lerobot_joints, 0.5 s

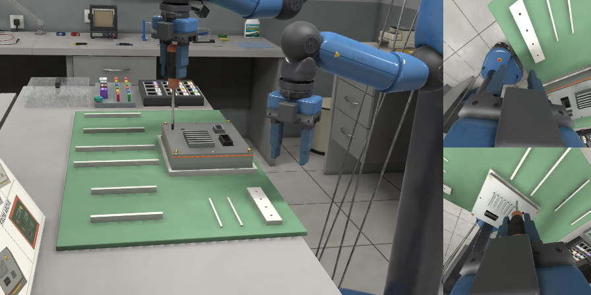R joints -23 38 71 0 -109 -24, 601 5 1076, 0 0 -100, 73 -68 0, 30. L joints 10 -4 111 0 -107 40, 401 270 967, 0 0 -100, 76 -65 0, 50. Torso joints 832. Base. Camera 761 1238 1342, -21 -92 -34, -98 20 5
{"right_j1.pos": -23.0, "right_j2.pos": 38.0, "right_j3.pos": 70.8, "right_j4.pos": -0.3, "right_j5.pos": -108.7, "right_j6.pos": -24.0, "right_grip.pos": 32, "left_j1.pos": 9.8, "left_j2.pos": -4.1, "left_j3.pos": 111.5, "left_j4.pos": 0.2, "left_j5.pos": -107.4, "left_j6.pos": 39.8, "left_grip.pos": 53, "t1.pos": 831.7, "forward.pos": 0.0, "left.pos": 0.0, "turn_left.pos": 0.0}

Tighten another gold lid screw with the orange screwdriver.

{"right_j1.pos": -26.9, "right_j2.pos": 40.8, "right_j3.pos": 65.6, "right_j4.pos": -0.2, "right_j5.pos": -106.2, "right_j6.pos": -83.2, "right_grip.pos": 1, "left_j1.pos": 9.8, "left_j2.pos": -4.2, "left_j3.pos": 111.5, "left_j4.pos": 0.2, "left_j5.pos": -107.4, "left_j6.pos": 39.8, "left_grip.pos": 53, "t1.pos": 831.7, "forward.pos": 0.0, "left.pos": 0.0, "turn_left.pos": 0.0}
